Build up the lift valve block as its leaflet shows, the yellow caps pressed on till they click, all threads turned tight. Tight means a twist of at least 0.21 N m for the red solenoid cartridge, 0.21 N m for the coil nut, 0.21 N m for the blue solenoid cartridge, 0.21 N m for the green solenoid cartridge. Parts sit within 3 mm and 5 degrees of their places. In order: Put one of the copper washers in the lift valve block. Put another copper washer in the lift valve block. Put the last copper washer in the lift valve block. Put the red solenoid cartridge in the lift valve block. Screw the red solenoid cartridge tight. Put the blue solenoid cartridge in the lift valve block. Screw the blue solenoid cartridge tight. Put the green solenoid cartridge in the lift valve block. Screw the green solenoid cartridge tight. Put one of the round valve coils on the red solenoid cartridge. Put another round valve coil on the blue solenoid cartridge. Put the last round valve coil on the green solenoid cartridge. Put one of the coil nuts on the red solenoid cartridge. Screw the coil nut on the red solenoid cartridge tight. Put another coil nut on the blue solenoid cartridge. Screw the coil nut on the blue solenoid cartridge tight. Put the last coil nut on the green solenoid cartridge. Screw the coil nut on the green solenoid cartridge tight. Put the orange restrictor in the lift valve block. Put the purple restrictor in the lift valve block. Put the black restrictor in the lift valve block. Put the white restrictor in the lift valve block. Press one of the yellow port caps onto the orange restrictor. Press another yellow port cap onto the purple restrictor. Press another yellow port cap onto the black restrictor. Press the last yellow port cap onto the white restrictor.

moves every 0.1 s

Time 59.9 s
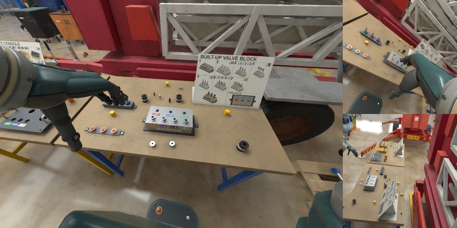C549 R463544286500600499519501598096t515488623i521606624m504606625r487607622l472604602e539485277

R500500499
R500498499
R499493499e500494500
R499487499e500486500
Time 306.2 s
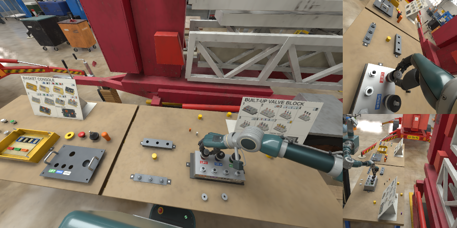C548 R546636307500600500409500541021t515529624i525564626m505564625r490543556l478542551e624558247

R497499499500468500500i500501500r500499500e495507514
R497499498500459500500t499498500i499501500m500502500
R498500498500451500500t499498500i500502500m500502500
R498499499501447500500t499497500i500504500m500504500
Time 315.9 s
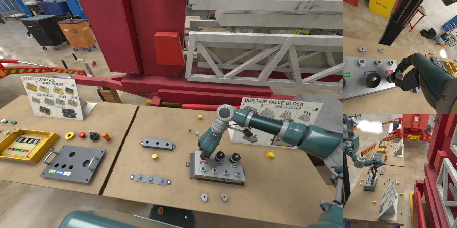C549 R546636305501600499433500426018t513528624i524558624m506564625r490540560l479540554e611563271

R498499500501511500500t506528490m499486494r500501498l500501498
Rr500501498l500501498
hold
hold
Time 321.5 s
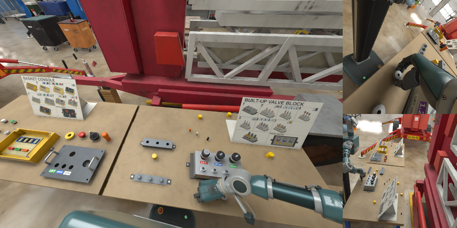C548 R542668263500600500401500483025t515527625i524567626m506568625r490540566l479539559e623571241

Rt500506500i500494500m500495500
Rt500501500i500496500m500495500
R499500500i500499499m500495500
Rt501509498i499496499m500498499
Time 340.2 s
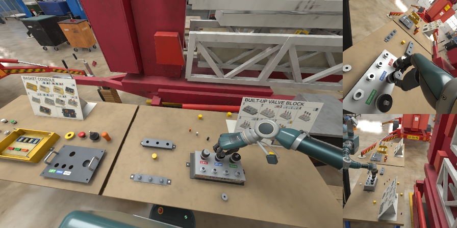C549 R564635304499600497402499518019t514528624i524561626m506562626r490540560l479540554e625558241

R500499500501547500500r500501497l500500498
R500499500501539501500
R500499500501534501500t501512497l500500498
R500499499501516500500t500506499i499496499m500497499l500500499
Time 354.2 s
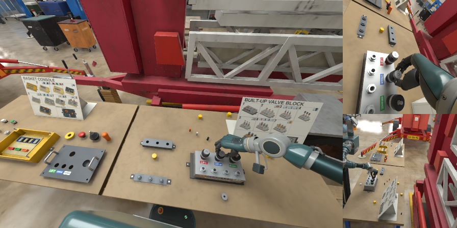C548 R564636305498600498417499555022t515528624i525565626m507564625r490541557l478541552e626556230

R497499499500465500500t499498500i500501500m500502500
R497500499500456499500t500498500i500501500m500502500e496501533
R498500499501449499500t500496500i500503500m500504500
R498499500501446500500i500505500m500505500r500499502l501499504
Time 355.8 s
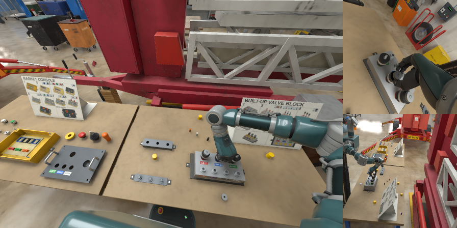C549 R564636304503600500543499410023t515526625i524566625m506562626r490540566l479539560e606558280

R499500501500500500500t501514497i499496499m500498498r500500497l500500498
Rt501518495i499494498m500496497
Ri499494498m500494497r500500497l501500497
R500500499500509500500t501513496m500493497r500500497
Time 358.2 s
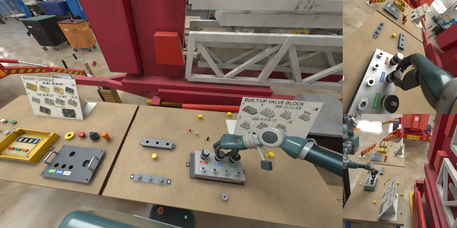C548 R564636304498600498404499527025t516527625i524567625m506566625r490542556l478542551e626557235

R498499499500448499500t500498500i500503500m500503500
R498500500500446500500t499498500i500501500
R498500500500446500500m500502500r500499502l500499502
R498499499500446499500r500499504l500499503
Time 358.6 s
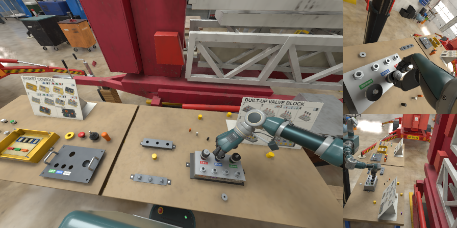C549 R564635304499600497413498450030t515525625i524569625m506569625r490541557l478541552e621560253

R499499498500446498500l501498505e480501545
R499500499500446498500i499500500r500499506l501499503
R499500499500446498500l501498503e478494539
R499500499500445498500r500500504l501499503
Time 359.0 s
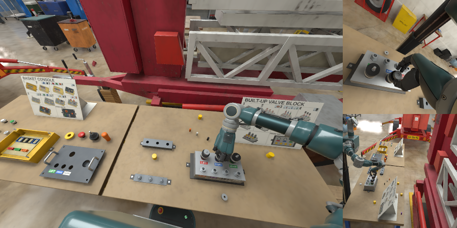C549 R564635304501600498476499403030t515524625i523569625m506569625r490540564l479539557e613560270

R500499499501445498500t500506500i500496500m500495500r500500503l500499503
R500499499501446498500e484493522
R500499499500470498500t500506500i500496500m500495500l500500501
R499499499500512499500t500500499i500496500m500495500
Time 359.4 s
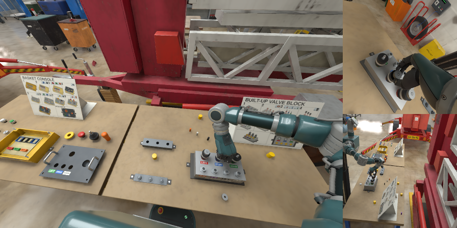C549 R564635304503600500529499404023t515528625i524566625m506565626r490540566l479539559e607557279

R500500499500543500500t500504499i500499500m500498500
R500500500500553500500t501511497i499497499m500498498r500501498l500500499e517505476
R500500500500554500500t502517496i499495499m500496498r500500497l501500497
R499500499500555500500t503517495i499495498m500495497r500500497e520502467
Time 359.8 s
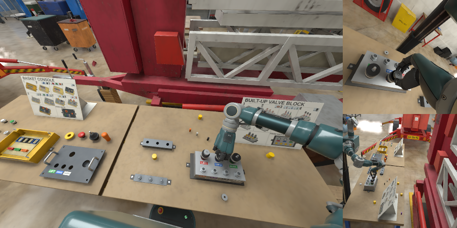C549 R564635304502600498455499411020t514530624i523565625m506563625r490540564l479539557e613560270

R499500498500555501500i499493498m500494498r500500497l501501497
R499500498500554501500t504515496r500500497
R499500498500554501500m499494498r500500497l500500498e519496455
R499500498500555500500r500500497l500500498
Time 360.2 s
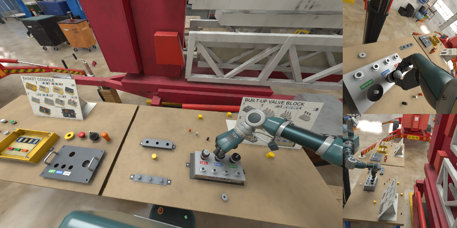C549 R564635304500600497404499471019t514530624i523564625m506563625r490540560l479540554e621559253

R499499498501555500500
R499499498501554501500r500501497l500501498
R499499498501549501500
R498500499500541501500
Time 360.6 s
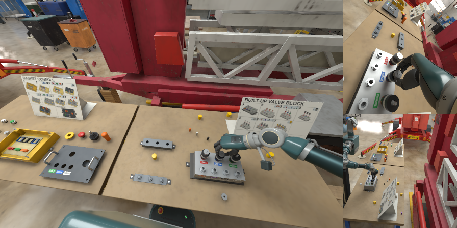C549 R564635305498600498410499544019t514530624i523565625m506563625r491541557l479540552e626557234

R498500499500534501500r499501499l500501499
R497499499501526500500t503510498i499495499m500496499
R497499499501503500500t500503500i500499500m500499500r501500500e501496497
R497500499501480500500t499500500i500501500m500501500r501499501l500499501
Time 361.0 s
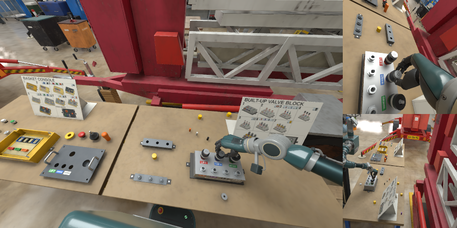C548 R564636305497600499421499561021t514529625i523566626m506563625r491541557l478541551e626556229

R497500499500470500500t500499500i500501500m500502500
R497500499500462499500t500499500i500502500m500503500
R498499499500453499500t500498500i500502500m500503500
R498499499500447500500t500497499i500503499m500503499e491504544
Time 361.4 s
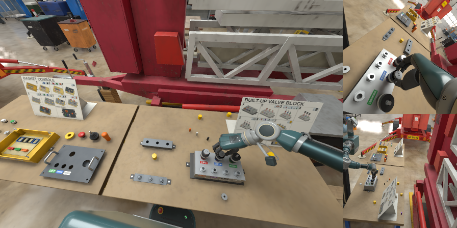C548 R564636304499600497400499504026t514526625i523568626m506567625r491540558l478540552e625558240

R498499500500445500500i500501500m500502500
R498499500500446499500
R498500499500446499500t500499500m500501500r499500503l501499502e482504545
R499500498500446499500r499499504l501499504
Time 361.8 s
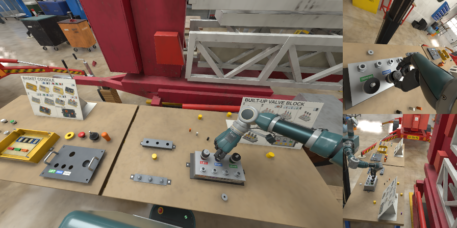C549 R563636304500600497428498431030t514524624i523569626m506569625r490540559l479540554e619560259

R499500499500446498500l500499503e479498540
R499500499501446498500t501500500r500500502l500500502
R500499499501445498500t501501500i500498500m501500500r500501505l500500504
R500499499500445498500t501505500i500494500m501496500e482494526
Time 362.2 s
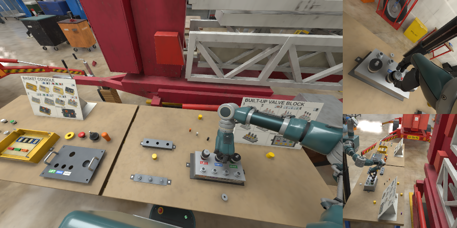C549 R564636304501600499500499400029t515524624i523568626m506569625r490540564l478539558e611559273

R500499500500447498500
R499500500501462498500t500504500i500494499m500496500
R499500499501483498500t500499500i500499499m500496500
Rm500499501
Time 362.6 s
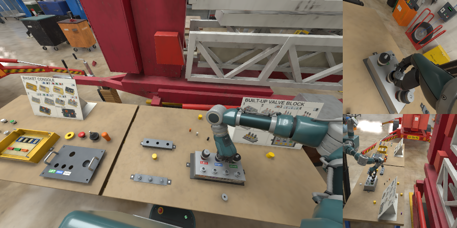C549 R564635304503600500543499410023t515526625i524564625m507564625r490541566l478539560e606557280

Rt500506499i499497500m500499500r500500499
Rt501512497i499495499m500498498r500500497l501500497
Rt501510498
Rt501510497i500495498m499496498r500500497
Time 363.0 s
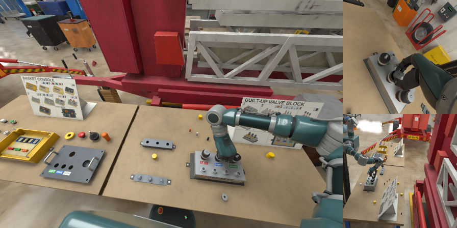C549 R564635304504600500543499410021t515528624i524564625m507565625r490540563l479539557e606557280

R499500500r500500497l501500497
hold
Rt501509498i499495499m500496499r500500497l500500498
Rr500500497l500500498
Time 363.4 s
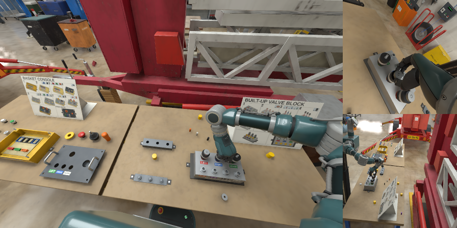C549 R564636304504600500543499410020t515529624i524563625m506565625r490540560l479539554e606558280

hold
R499500499500507500500r500501498l500501498
R499500499500527501500e507503491
R499500499500545501500
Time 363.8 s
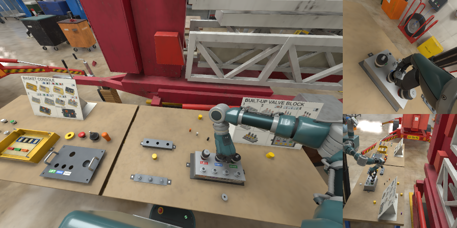C549 R564636304503600499518499402020t515529624i524563625m506565625r490541558l479540552e607558278

R499500499500552501500r499501499l500501499e515504480
R498500499500553501500t502510498i499494499m500495498
R498500500500554501500t502512497m500494498r500501499l500501499
R499500500500554501500t502513497i498493498r500501499e521502463
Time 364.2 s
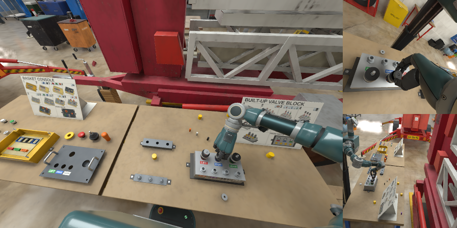C549 R564636304501600497442498419020t515529624i525563626m506564625r490542557l478541551e614560268

R499500499500554500500
R499500499501549500500r500501499
R499500500501536501500e512497470
R498499500500524501500t502509498i499495499m500496499
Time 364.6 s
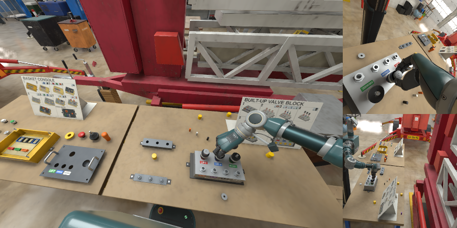C548 R564636305500600497405499469020t514529624i524563625m506564625r490543556l478541551e621559253

R498500500500518500500t504510497m500496498
R498500500501517500500t504512497i499494498m500495498
R499499499500494500500i498492497
Rm500498499
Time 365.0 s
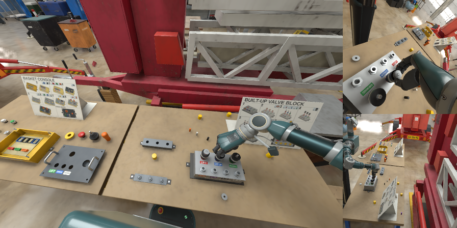C549 R564636305499600497403499475019t515529624i524564626m506562624r490543556l478541551e623559249

R498500498499493500500i498491497
hold
hold
R499499497500493500500t501506499i500495499m500499500
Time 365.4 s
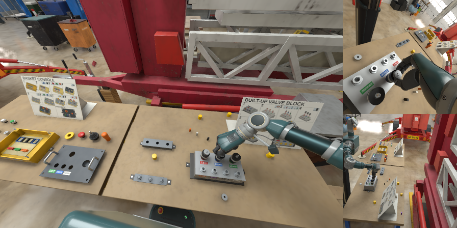C549 R564636304499600497404499472019t515529624i523565626m506562624r490543556l478541551e622559250

R499499496500485500500t501500500i501500500m500499500
R499499496500482500500t500499500i500501500m500501500
R499499497500482500500t500499500i500502500m500501500e495499514
R499500497500483499500t500499500i500503500m500502500
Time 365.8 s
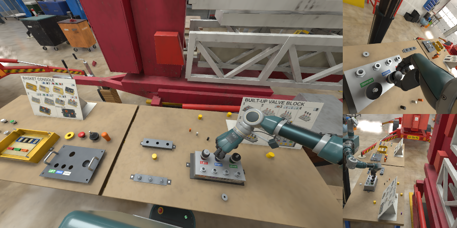C549 R564635303500600497414498449024t515526625i524566626m506564624r490543556l478541551e621559255

R499500499500483499500t500498500i500503500m500502500
R499500500500483500500t501498499i500503500m500502499
R498499500500484500500
R498499499500490499500m500502500r500499502l501498502
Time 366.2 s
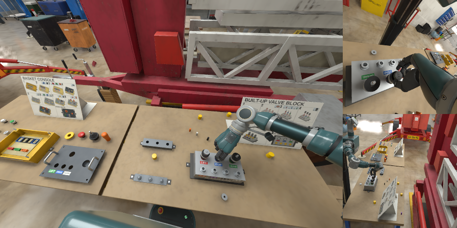C549 R564635303501600497428498430029t516524624i524569626m506566624r490543556l478541551e618560260

Rt499500500m500502501r500498506l501498505
hold
R499500499500500500500m500501501
Rr500500502l500500502
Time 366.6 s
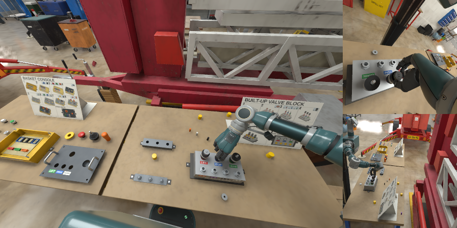C549 R564636304501600497429499430030t515524624i524569626m506568625r490541562l479539556e618560261

R499500499500502500500t500499501i500501500m500502501r500500502
R499499499500514500500r500500502l500500502e505497490
R499499499500524500500t500502500i500496500m500497500r500499503l500500503
R500499499500518500500t500506500i500494500m500495500r500499503
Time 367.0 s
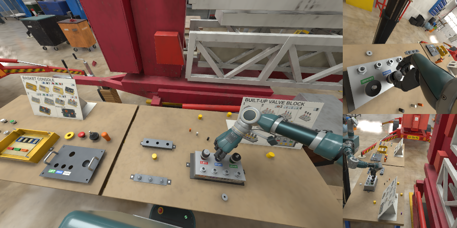C549 R564635303501600497415499447029t515524624i524568626m506568625r490540565l478539559e620559257

Rt500506500i500493500m500495500
Rt500505500i500493500m500495500
Rt500500499i500493500m500499500
Ri500493499
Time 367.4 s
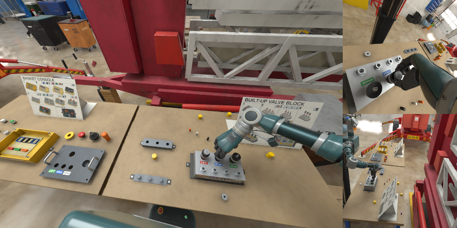C549 R564635304500600496414498449021t515526624i525560626m506565626r490540566l478539560e620559256

Rt500512497i499494498m500494498r500500499l500500499
Rt502524493i498491496m500489495r500500497l501500497
Rt502524493i497491496
Ri497490496r500500497l501501497
R498499499500502500500m500489496r500500497
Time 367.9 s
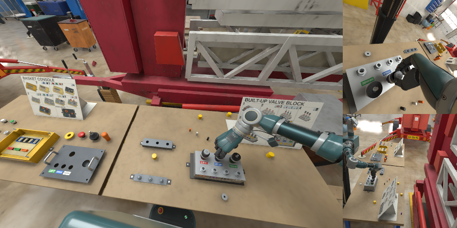C549 R564635304500600497414498449018t515529624i524560626m506564625r490540563l479540557e620559256

R498499499500508500500t502521493r500500497l500500498
R498499499500515500500r500500497l500500498
R499499499500518500500t502523492i498489496m499488495r500500497l500500498
R499499500501517500500t504526491i498488495m499486494l500501498
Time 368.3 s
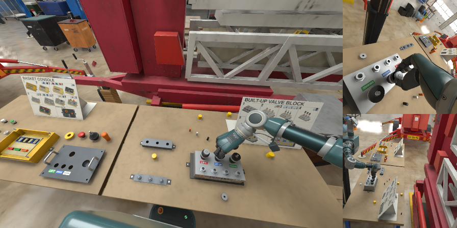C549 R564635303500600496406499465018t513529624i523560625m507564626r491540559l479540554e622559252

R498499500501511500500t506528490i498487495m498484493r500501498l500501498
Rt507529489i498486495l500501498
R499499501500501500500m499483492
Rt508530488i497487495r499501499l500501499
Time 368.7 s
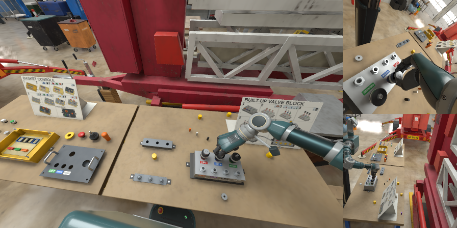C548 R564635304499600497403499474017t513530624i525559625m506564626r491541557l478541551e623559249

R498499500500502500500
R499499500500508500500
R499499500500513500500r500502499
R499499499501510500500
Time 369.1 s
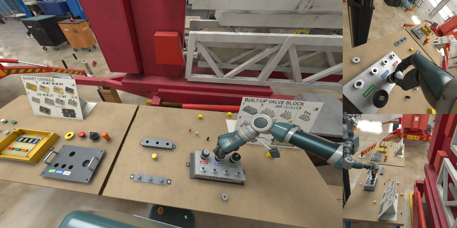C549 R564635303499600496401498484017t513530624i524559625m507565626r490542556l478542551e623559246

hold
R499499500500501500500t509529489
hold
R499499500500502500500
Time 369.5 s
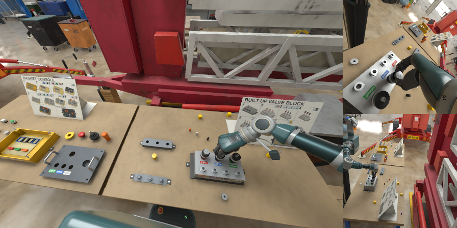C549 R564635303499600497401498488017t513530624i524559625m507565626r490543556l478542551e624559245

R499499500500509500500e502496493
R499499500500514500500
R499499500501511500500t509529488m498482492
hold
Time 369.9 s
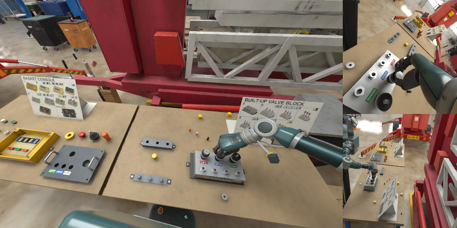C548 R564636303498600497400498501017t513530624i524559625m507565626r490543556l478542551e625558242

hold
R499499500500508500500
R499499500500515500500
R499499500500512500500
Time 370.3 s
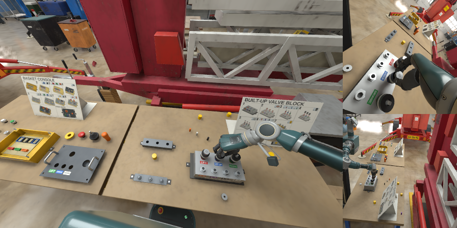C548 R564636303498600497401498512017t514530624i524559625m507565626r490543556l478542551e625558239

Rt510529488m498481491
hold
hold
R500498500t505515496i499494498m500490496
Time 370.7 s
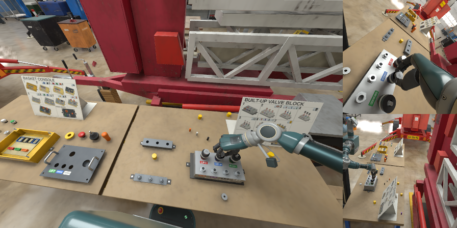C548 R564636303498600497401498515017t514530624i524559625m505565626r490543556l478542551e625558239

R500497500t499500500i500499500m501500500
Rt499499500i500501500m501501500
R499496500t500499500i499501500m500501500
R499491500t500499499i499502499m500501499
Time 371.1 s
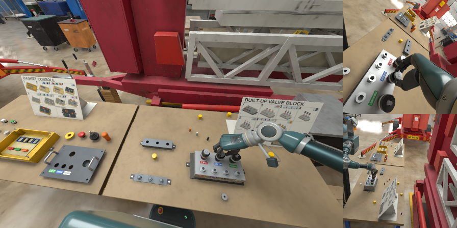C549 R564634303498600497401498516023t513527624i524562626m506568626r490543556l478542551e625557238

R500487497t500498499i499502499m500502499
R500488483t501493500i500510500m500507500r500498503l501498502
R500495467500501499500i500511501m500506500r500497504l500499503
R501510456i500508500m500503500r500498506l501498506
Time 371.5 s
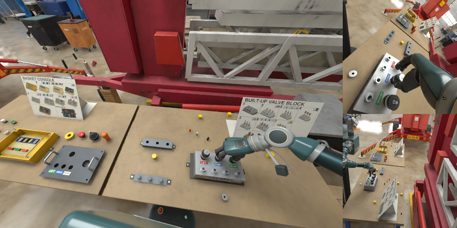C549 R565631295499600498401499517036t514522624i524572626m506574626r490541559l478541553e626556230

R501524452501501499500l500499504
R500532453t501500501
R500535455501501499500t501500500r500500502l500500502
R500536459m500499500r500500502
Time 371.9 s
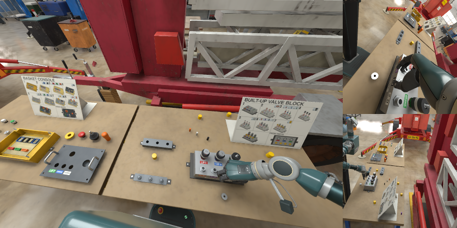C548 R566645275500600499402500519038t515521624i524573625m506574626r490540563l478540558e626555216

R500535462501501500500r500500502l500500502
R500532470r500500502
R500528479
R499522489500500499500
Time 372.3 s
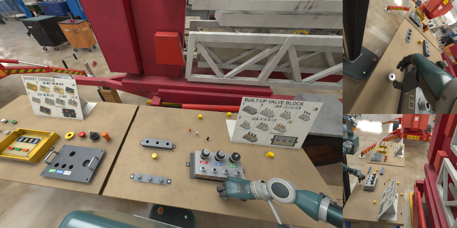C548 R566658264499600500402499519037t515521624i524573625m506573626r490540566l478540559e626556213

R499516496l501499501
R498508500
hold
R499500499
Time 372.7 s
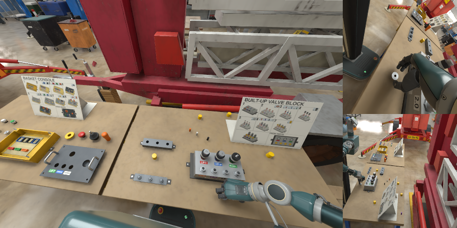C548 R566662263500600500402500519037t515521624i524573625m506573626r490540566l479539560e626558215

hold
R499500499
R498503500
R497507500
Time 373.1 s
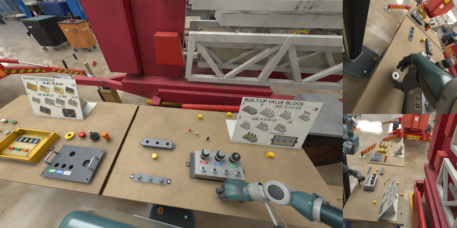C548 R566663263500600500402500519037t515521624i524573625m506573626r490540566l479539560e626558216

R497510500
R498511500
R499509500
R498506500500500500500t500502500i500498500m500496499
